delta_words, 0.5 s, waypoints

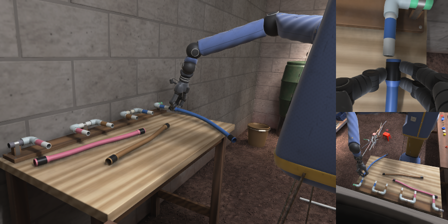R 53 332 1497, -25 94 24, 54 -7 84, 19, tips 0 -19 176, 15 21 178, -15 23 178. Base. Camera 395, 1 24 97, 100 -4 0

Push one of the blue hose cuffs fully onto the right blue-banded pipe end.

R left 6 up 5 near 7 cw 1 close 15t500525488i500481493m500481493 B500500500
